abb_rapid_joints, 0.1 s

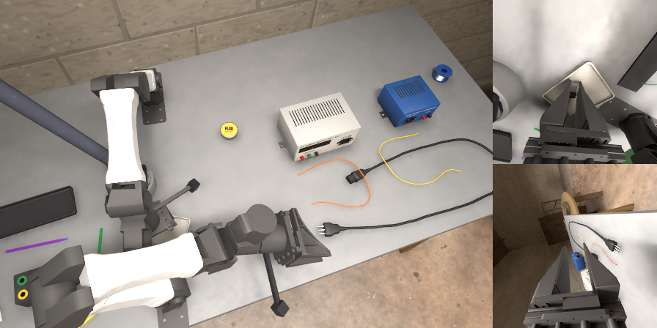R joints 13 -34 154 -7 103 -87, 396 -307 164, 93 -2 -38, -38 -4 -93, 30. L joints 93 45 66 74 93 -68, 84 -123 21, 5 8 -100, 31 -95 -6, 14. Camera 192 -452 915, 11 45 -88, 98 -19 2
T_ROB_R: MoveAbsJ [12.5,-34.3,153.7,-6.8,102.6,-87.3], vmax, fine, tool0;
T_ROB_R: g_MoveTo 29.6;
T_ROB_L: MoveAbsJ [93.3,44.7,66.2,73.5,92.5,-68.4], vmax, fine, tool0;
T_ROB_L: g_MoveTo 13.5;

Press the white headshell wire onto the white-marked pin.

T_ROB_L: g_MoveTo 9.6;
